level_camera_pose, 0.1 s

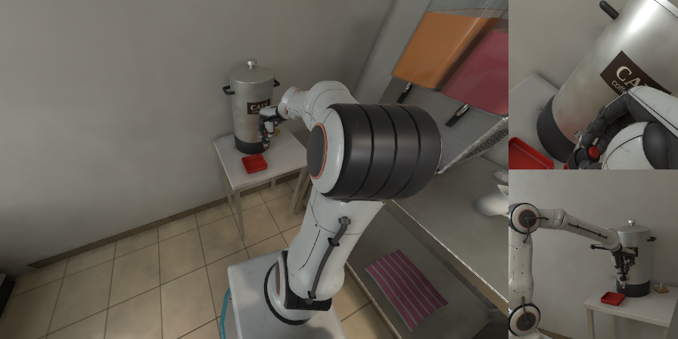R 60 503 682, -2 99 14, -36 -14 92, 18, tips 21 51 176, 34 91 178, 8 91 178, -14 61 79, -31 59 72. Base. Camera 692, 0 74 67, 100 0 0
R515626420498599514464486592018t500500500i500500500m500500500r500500500l500500500 B500500500

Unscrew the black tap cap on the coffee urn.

R515625421499599517445485582003t506534486i497482493m500482491r499500500l501500500
